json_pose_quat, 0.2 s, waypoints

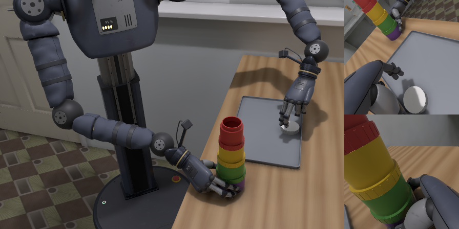R 537 177 22, 14 84 -53, 99 -16 1, 74, tips 15 1 125, 24 90 126, 6 91 125, -10 43 56, -22 42 51. L 400 476 67, 0 0 -100, -51 86 0, 84, tips 15 3 124, 24 -96 126, 6 -96 126, -10 -40 66, -21 -39 59. Base. Camera 1180 -167 792, -78 23 -59, 34 94 -8
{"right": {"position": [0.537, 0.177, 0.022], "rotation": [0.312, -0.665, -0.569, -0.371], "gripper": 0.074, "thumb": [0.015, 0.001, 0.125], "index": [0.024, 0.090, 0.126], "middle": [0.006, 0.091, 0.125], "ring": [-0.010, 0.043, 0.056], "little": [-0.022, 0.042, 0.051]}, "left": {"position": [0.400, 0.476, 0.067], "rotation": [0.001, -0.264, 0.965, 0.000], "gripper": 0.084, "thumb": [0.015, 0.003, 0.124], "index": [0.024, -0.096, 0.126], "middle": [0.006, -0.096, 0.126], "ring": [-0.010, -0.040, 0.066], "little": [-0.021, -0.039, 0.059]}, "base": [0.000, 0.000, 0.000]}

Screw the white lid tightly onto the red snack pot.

{"right": {"position": [0.538, 0.176, 0.022], "rotation": [0.312, -0.665, -0.568, -0.371], "gripper": 0.060, "thumb": [0.016, 0.031, 0.123], "index": [0.022, 0.075, 0.126], "middle": [0.006, 0.076, 0.124], "little": [-0.021, 0.041, 0.052]}, "left": {"position": [0.398, 0.480, 0.063], "rotation": [0.000, -0.265, 0.964, 0.000], "thumb": [0.015, 0.003, 0.125], "ring": [-0.010, -0.041, 0.066]}}
